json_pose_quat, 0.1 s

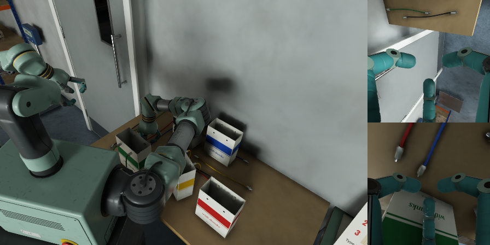R 515 -51 920, -10 6 -99, -49 -87 0, 26, tips 0 -21 133, 18 11 133, -18 11 133. L 440 204 1218, 45 -25 -86, -89 -6 -45, 40, tips 0 28 133, 24 -14 133, -24 -14 132. Base. Camera -229 -338 1801, 73 11 -68, 20 -98 6
{"right": {"position": [0.515, -0.051, 0.920], "rotation": [0.016, -0.965, 0.255, 0.058], "gripper": 0.026, "thumb": [0.000, -0.021, 0.133], "index": [0.018, 0.011, 0.133], "middle": [-0.018, 0.011, 0.133]}, "left": {"position": [0.440, 0.204, 1.218], "rotation": [0.072, -0.682, 0.682, -0.255], "gripper": 0.040, "thumb": [0.000, 0.028, 0.133], "index": [0.024, -0.014, 0.133], "middle": [-0.024, -0.014, 0.132]}, "base": [0.000, 0.000, 0.000]}

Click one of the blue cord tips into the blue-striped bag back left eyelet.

{"right": {"position": [0.515, -0.045, 0.900], "rotation": [0.015, -0.966, 0.251, 0.059], "gripper": 0.025, "index": [0.018, 0.010, 0.133], "middle": [-0.019, 0.010, 0.133]}, "left": {"index": [0.024, -0.014, 0.132]}}
